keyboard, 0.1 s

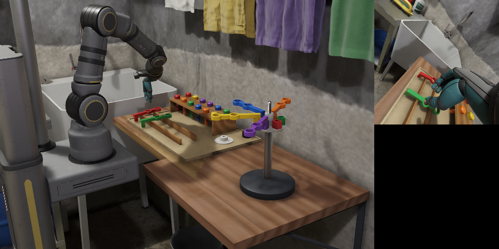R -167 500 1677, 0 100 1, -32 -1 95, 19, tips 12 23 104, 17 55 105, 3 55 105. Base. Camera 632, -1 34 94, 100 3 0

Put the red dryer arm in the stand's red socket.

> a12 f7 w15 q4
